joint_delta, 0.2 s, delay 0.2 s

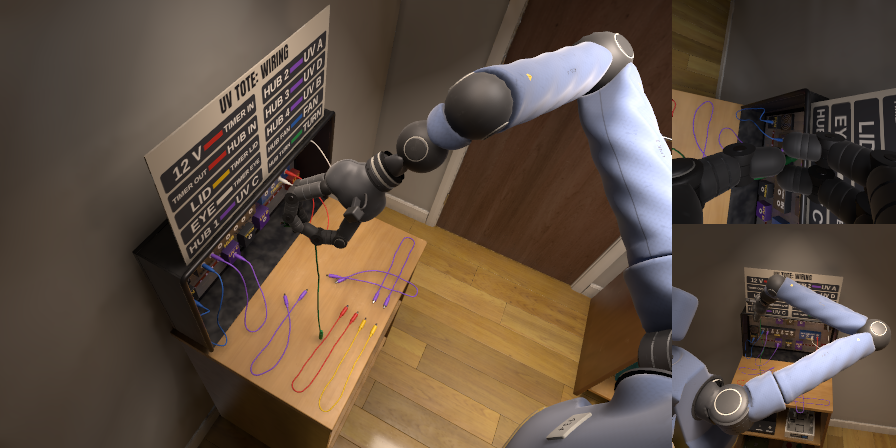R joints 108 40 -78 128 -66 -3 157, 669 42 509, 42 55 -72, 73 27 63, 0, tips 0 -11 159, 15 8 159, -15 5 160. Torso joints 782. Base. Camera 311 341 1132, 41 -45 -79, -68 -73 7

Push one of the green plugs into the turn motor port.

R428513447518528387544500t500503498i500500500m500496499 T499 B500500500
